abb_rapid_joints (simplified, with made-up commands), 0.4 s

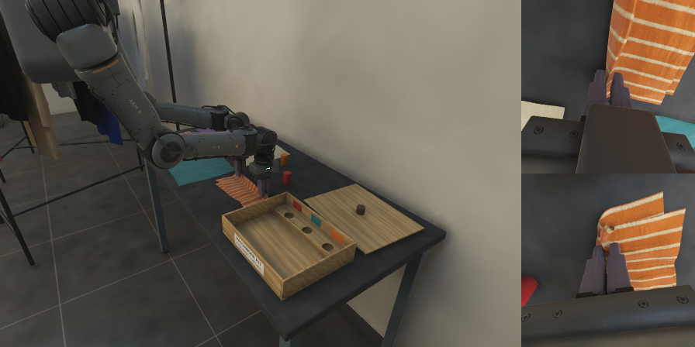R joints 17 -7 -21 64 4 -83 -84, 496 -64 787, 0 0 -100, -98 -22 0, 7. L joints 10 -1 -17 75 -23 -85 -37, 460 102 789, 0 0 -100, -98 -22 0, 10. Torso joints 541. Base. Camera 136 -971 1402, 31 82 -48, 93 -36 1
T_ROB_R: MoveAbsJ [17.0,-7.2,-20.6,64.4,3.6,-82.8,-84.3], v10, fine, tool0;
T_ROB_R: g_MoveTo 7.2;
T_ROB_L: MoveAbsJ [10.4,-1.1,-16.7,75.4,-23.4,-85.0,-37.3], v10, fine, tool0;
T_ROB_L: g_MoveTo 9.9;
Set_torso [541.5];
Set_base [0.0,0.0,0.0];

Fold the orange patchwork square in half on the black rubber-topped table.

T_ROB_R: MoveAbsJ [16.6,-7.0,-20.9,66.5,3.6,-84.5,-84.2], v30, fine, tool0;
T_ROB_R: g_MoveTo 25.0;
T_ROB_L: MoveAbsJ [10.0,-1.4,-16.1,77.1,-23.8,-86.6,-37.4], v30, fine, tool0;
T_ROB_L: g_MoveTo 24.8;
